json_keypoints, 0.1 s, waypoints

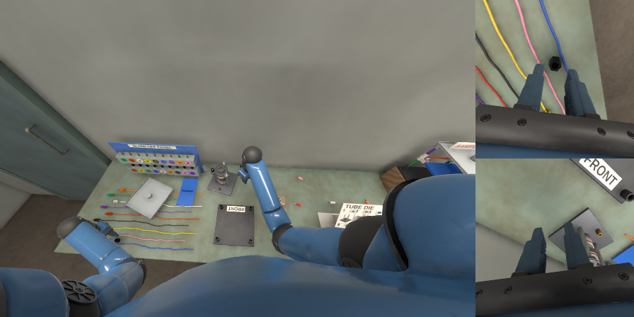R 481 -134 187, 9 2 -100, -51 86 -3, 28. L 355 561 54, 0 0 -100, -72 69 0, 31. Base. Camera 102 -14 901, 58 -11 -81, -19 -98 0
{"right": {"points": [470.3, -136.5, 306.9, 493.6, -154.8, 188.2, 469.3, -113.7, 186.7]}, "left": {"points": [354.2, 561.3, 174.2, 336.1, 578.5, 54.1, 373.1, 543.2, 54.3]}, "base": [0.0, 0.0, 0.000]}

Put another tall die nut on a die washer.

{"right": {"points": [471.7, -136.8, 307.5, 494.3, -154.9, 188.6, 470.1, -113.7, 187.4]}, "left": {"points": [354.6, 560.7, 174.5, 334.4, 576.1, 54.4, 375.6, 545.8, 54.5]}, "base": [0.4, 0.1, 0.000]}
